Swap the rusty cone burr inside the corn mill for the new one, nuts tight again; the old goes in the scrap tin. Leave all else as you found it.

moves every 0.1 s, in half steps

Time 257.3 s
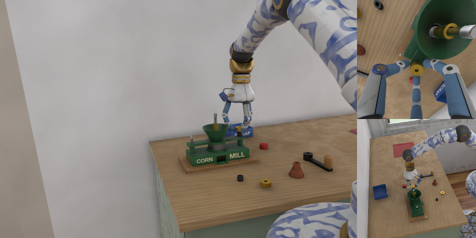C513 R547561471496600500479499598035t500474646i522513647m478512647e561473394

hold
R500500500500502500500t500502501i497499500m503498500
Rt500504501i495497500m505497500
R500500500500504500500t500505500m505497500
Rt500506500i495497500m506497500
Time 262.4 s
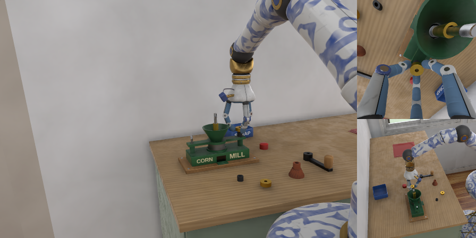C513 R547561471496600500481499598026t500479647i518510648m482510647e561473394

R500498500500504500500t500501500i498499499m502499499
R500500500500512500500t500505497i492495495m508495495
R500500500498550499500t500510495i485492492m514492492
R500500500496594500500t500514493i482490490m517490490
R500498500494616499500t500513494i482491491
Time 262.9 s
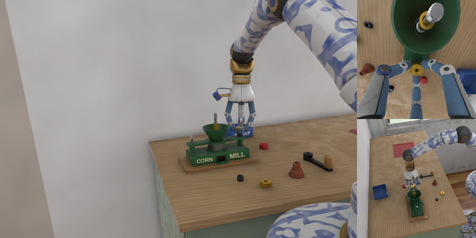C513 R547561471496600500527501596023t500480646i518509646m484509646e559474394

R500498500494620499500m516491492
R500498500495622497500
R500498500495622497500
R500498500494622499500
R500498500496622500500e469508495
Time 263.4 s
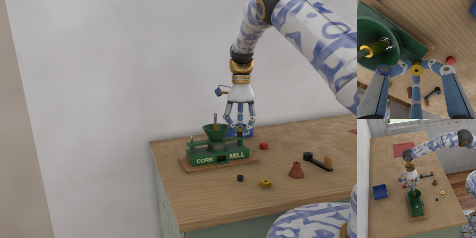C513 R547561470496600500598504519023t500480646i517509646m483509647e552475393

R500498500496620498500
R500498500495620497500
R502500501494622499500
R502500501494622499500
R502498501494622499500
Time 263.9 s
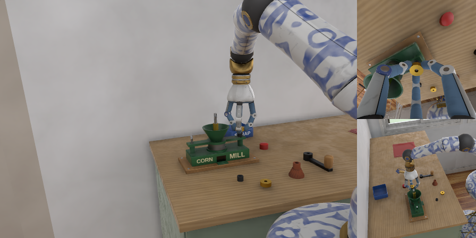C513 R547561471496600500561502421023t500480646i517510646m483509647e545478392

R502500501494612499500
R501498498496572498500i484491492m518492490
hold
R501498498500504500500
hold
Rt500509496i488493494m514494493
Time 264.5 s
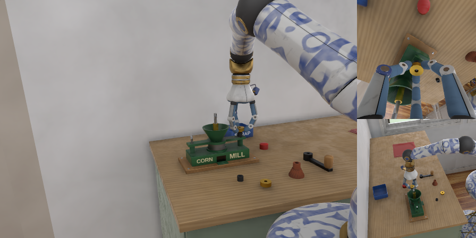C513 R547561471496600500522501402023t500480646i517510646m483509647e542480392

Rt500503499i496498498m505498498
R502498501500490500500t500499500i501500500m499500500
R502496501502448501500t500499500i501501500m499501500
R501492498504404502500t500498500i501501500m499501500
R501492498505382503500t500498500i502501500m499502500
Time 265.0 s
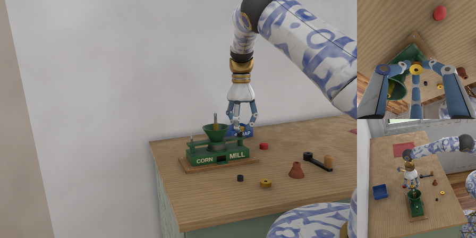C513 R547560470496600500564502423028t500478647i519511647m480510647e544478392

R500494500505380503500t500496500i503501500m498502500
R500496500506378501500t500497499
R500496500506378501500m498502500
R500498500505378503500t500500499m499501499
R500500500505378503500t500500501
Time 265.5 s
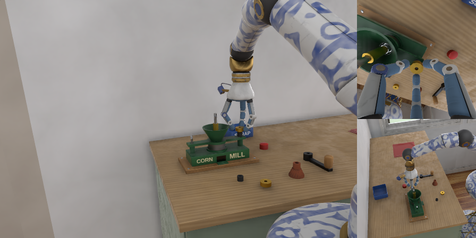C513 R547560471496600500597504523034t500474646i521512647m478512647e551475392

R500500500506378501500t500500501
R500500500506378501500e519496502
R500500500504380502500
R500502500504378502500
R502506501506378501500
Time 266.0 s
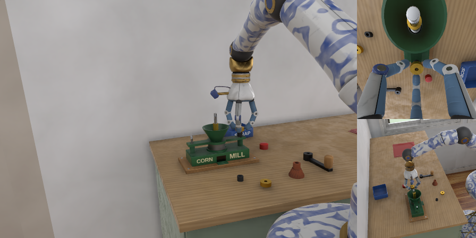C513 R547560471496600500522501598034t500474647i521512647m478512647e557474393

R500506500506386501500
R499504497504428502500
hold
R502500501500496500500
hold
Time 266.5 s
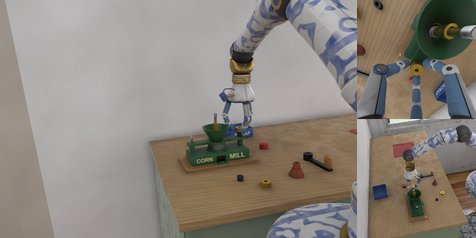C513 R547561471496600500479499598034t500474647i521512647m478512647e560473394

R500500500
Rt500503500i497498500m503499500
R500500500500502500500t500506500i495497500m504498500
R500500500m504498500
R500500500500504500500t500506500i495497500m504498500
Rt500500499i499500500m504498500
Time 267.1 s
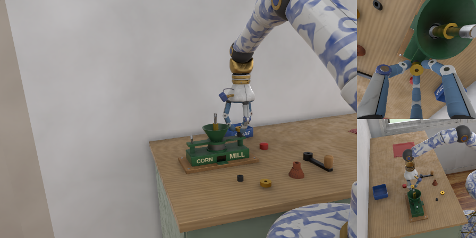C513 R547561471496600500481499598026t500479647i518510647m481511647e560474394

R500500500500504500500t500504498i495497497m504498498
R500500500498512499500t500509496i488493494m510494495
R500500500496552500500t500514494i483490490m515491491
R500500500496594500500t500514494i482490491m515491492
R500498500496616498500m515491492
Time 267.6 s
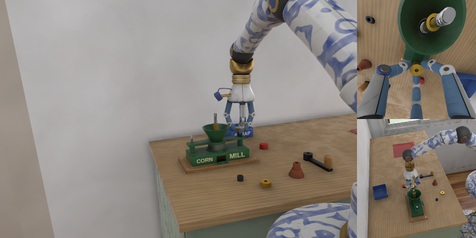C513 R547561471496600500517501599023t500480646i517509646m483509646e558474394

R500498500495620497500i483491491
R500498500494620499500
R500498500496620500500
R501498498495622497500
R501500498495622497500
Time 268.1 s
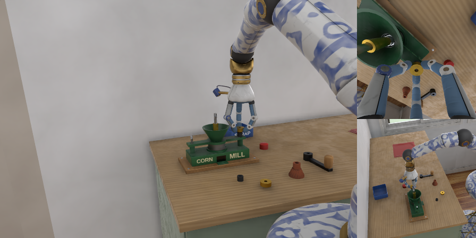C513 R547561471496600500596504529023t500480647i517509646m483509646e552475393

R500500500494620499500
R501498498494620499500
R500498500494622499500e469512496
R501500498495622497500
R501500498495620497500
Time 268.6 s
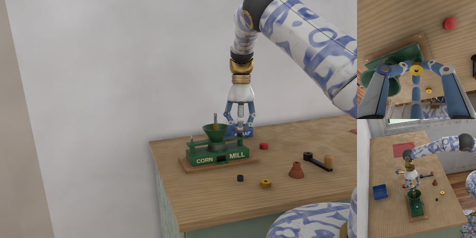C513 R547561471496600500569503428023t500480647i517509646m483509646e544478392

R503500499494612499500
R500498500496572500500
R500498500498528499500
hold
hold
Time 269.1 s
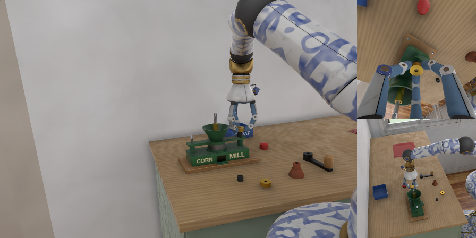C513 R547561471497600500522501402023t500480646i516510646m482509646e541480392

Ri485490492m517493491
hold
R501498498
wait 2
Rt500507497i492495496m509496496
R501496498500490500500t500501500i499500500m501500500
R501494498502448501500t500499500i501500500m499501500
R501492498504404502500t500499500i501501500m499501500
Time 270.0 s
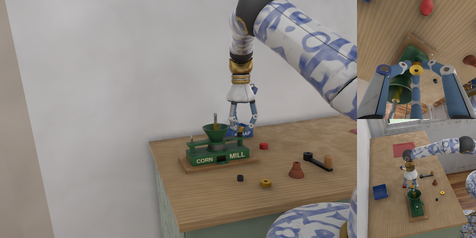C513 R547561470497600500537501407026t500479647i517511647m481509647e542479392

R501490498505382503500t500498499i502500499m499502499
R500492500505380503500t500498499i502501499m498502499
R500496500505378503500t500497500i503501500m497502500
R500498500505378503500t500498500
R500500500506378501500
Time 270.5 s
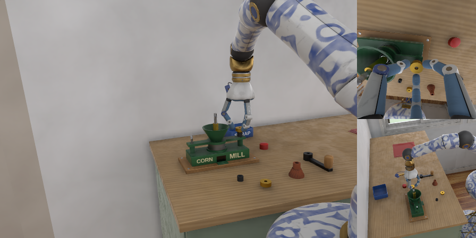C513 R547560470496600500599504490033t500475647i520512646m478512646e549476392

R500500500506378501500
R500498500506378501500
R500500500504378502500i501500500m500501500
R500500500504378502500
R500502500505378503500
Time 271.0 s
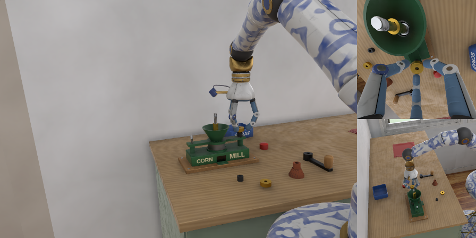C513 R547560470497600499553502585034t500475647i522512646m478513647e556474393

R500504500505380503500
R501506498506388501500e516498503
R500506500504428500500
R500502500500472500500
hold
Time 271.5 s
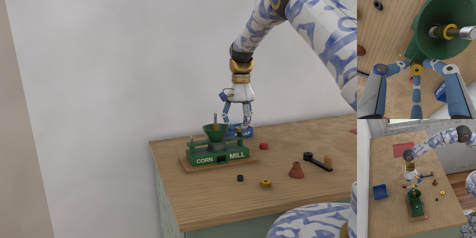C513 R547561470496600500479499598034t500475647i522512646m478513647e560473394

hold
hold
hold
Rt500505500i496498500m504497500
R500500500500502500500
R501500498500504500500t500505500i496498500m504497500
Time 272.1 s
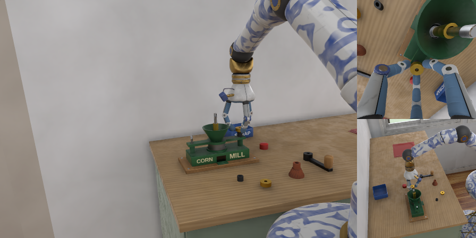C513 R547561471496600500480500598028t500478647i520511647m480511647e560474394

R501500498500504500500t500505500i496498500m505498500
R500500500500504500500t500499500i499500500m502499500
R500500500500512500500t500504498i493496497m506496497
R500500500498550499500t500509495i487493493m512493493
R500500500496594500500t500510496m511493494
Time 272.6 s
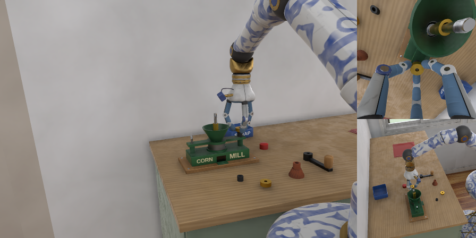C513 R547561470496600500497500600024t500480646i518510647m483510646e559474394

R500500500496616500500m511493494
R500498500495620497500t500511495i486493493m512492493
R500498500495620497500t500512494i484492492m514492492
R500498500494622499500t500513494i483492492m515491492
R500498500496622500500
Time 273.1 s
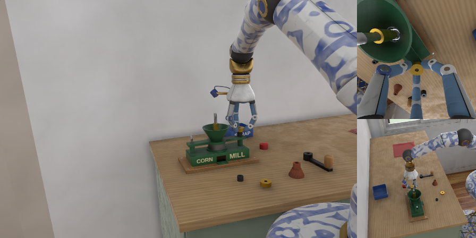C513 R547561470496600500587504549023t500480646i518509646m484509646e553475393

R502498501495620497500
R503498499495620497500
R503498499494622499500
R503498499494622499500
R503500499495622497500
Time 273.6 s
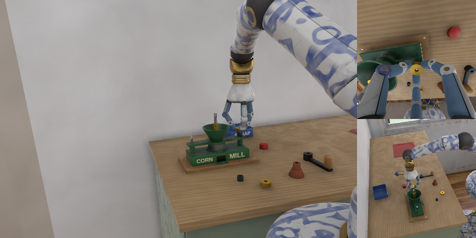C513 R547561471496600500583503444023t500480646i517509646m483509646e546477392

R501500498495620497500e469514496
R501498498494612499500
R501498498496572500500
R501500498498528499500
hold
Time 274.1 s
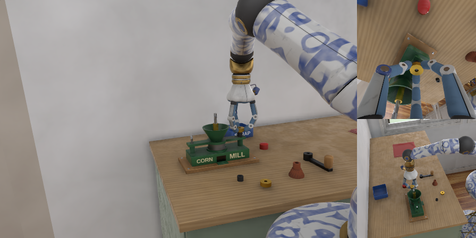C513 R547561471496600500521501402023t500480646i517509646m483509646e541480392

Ri485493492
Rt500510496i489495495m512493494
R501498498500498500500t500503499i496498499m504498498
R501498498500488500500t500499500i501500500m499500500
R501496498502448501500t500499500i501500500m499501500
R501494498504404502500t500499500i501501500m499501500
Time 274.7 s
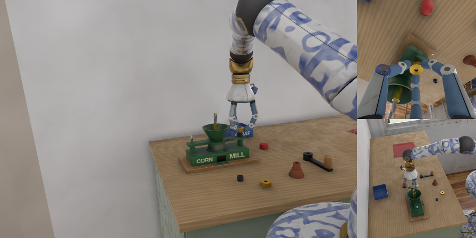C513 R547561471497600500536501407027t500478647i518510646m481509647e542479392

R501492498505382503500t500498500i502501500m499502500
R500492500505378503500t500497499i503501499m498502499
R500496500506378501500
R500498500506378501500i501501500m498501500
R501500498505378503500i501501501
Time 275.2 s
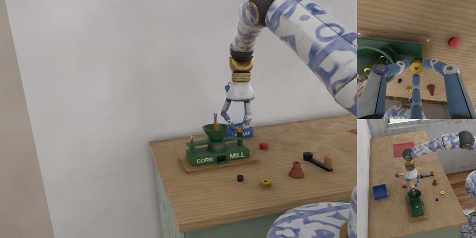C513 R547560470497600500599503490033t500475646i521511646m479511646e549475392

R500498500505378503500t500500501m499501501
R500498500506378501500
R500500500504378500500i500501500m500501500
R500502500504378500500t500499500
R500502500505380503500
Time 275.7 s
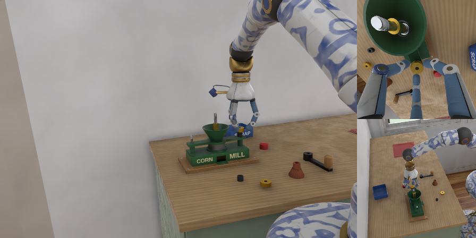C513 R547560470497600500553502585034t500475647i522513646m478513647e556474393

R500504500505380503500e520498505
R501506498504386502500
R500506500502428501500
R500502500502472501500
hold
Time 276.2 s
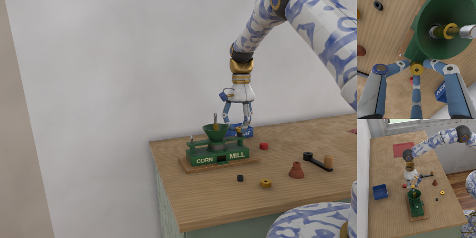C513 R547561470496600500479499598035t500474647i522513646m478513647e560473394

hold
R502500501500502500500t500503500i498499500m503498500
R502500501500504500500t500505500i496497500m504497500
Rt500505500m504497500
R498498499500504500500t500505500i496497500m505497500
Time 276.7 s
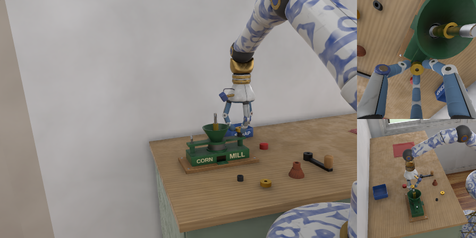C513 R547561470496600500481499598027t500478647i519511647m481510647e560473394

Rt500505500i499500500m505498500
R500500500498512499500t500503499i496498498m504498498
R500500500496552498500t500507496i490494495m511494494
R500500500496594500500t500509496i487493494m512492493
R500500500496616500500t500509496i487494494
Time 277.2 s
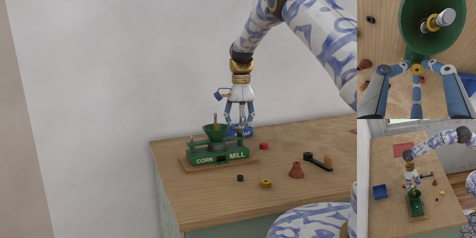C513 R547561470496600500517501598024t500480646i518509646m483510646e558474393

R500500500495620497500t500510495i485494493m513491493
R500498500495620497500t500512494i484493492m514491492
R500498500495620497500i483493492m515490491
R501498498496622500500
R501498498496622500500
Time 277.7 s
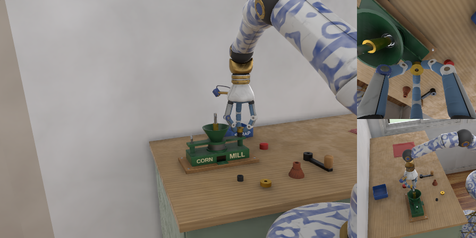C513 R547561470496600500596504529023t500480646i518509646m484510646e551475393

R503498499494622499500
R503498499494620499500
R501498498495620497500
R501498498495620497500e469516496
R501498498494622499500t500513494i484495493
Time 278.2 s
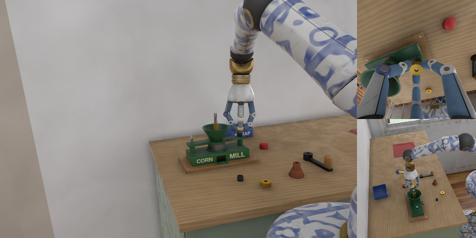C513 R547561471496600500569503428023t500480646i517508646m483509646e544478392

R501498498494614499500
R501498498496572500500
hold
R501498498500504500500
hold
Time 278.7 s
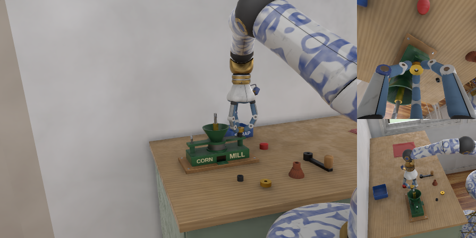C513 R547561471496600500521501402023t500480646i517509646m483509646e541480392

hold
Rt500510496i488496495m512492494
R501498498500488500500t500503499i496499499m504497498
R501494498502448501500t500499500i501500500m500501500
R501492498504404502500t500499500i501500500m499501500
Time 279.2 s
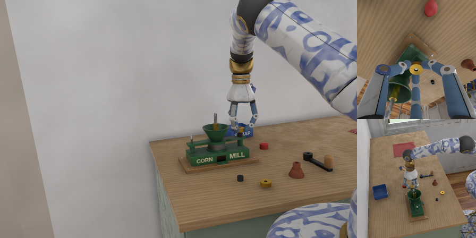C513 R547561470497600500545502411026t500478647i518510646m481509647e542479392

R501492498504382502500t500499500i502500500m499502500
R500494500505378503500t500498499i502501499m499502499
R500496500505378503500t500498499i503501499m498502499
R500496500506378501500m498501500
R500498500506380501500t500499500i501501500m498501500
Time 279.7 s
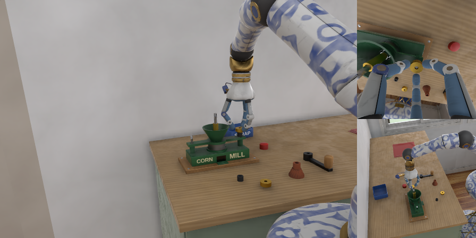C513 R547560470497600500600503501032t500476646i521511645m479511646e549476392

R500500500505380503500i501501501m499501500
R500500500505378503500i501501501m499501500
R501500498506378501500t500499501
R500500500506378501500
R500502500504378500500
